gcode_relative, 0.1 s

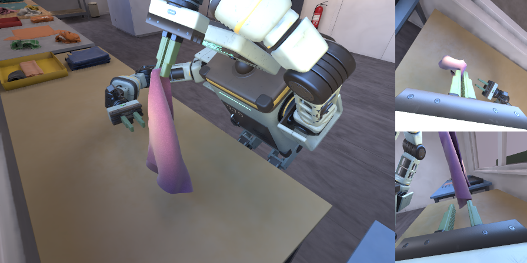R 551 -80 188, 2 100 -2, 100 -2 1, 29. L 539 116 441, 42 0 -91, 30 -94 14, 4. Base. Camera 750 516 626, -48 -63 -61, -80 60 0

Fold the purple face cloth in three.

T1 G91 G1 X8.1 Y8.3 Z-0.3 A0.3 B0.0 C1.2 S28.7
T2 G91 G1 X0.0 Y0.0 Z0.0 A0.0 B0.0 C0.0 S2.7
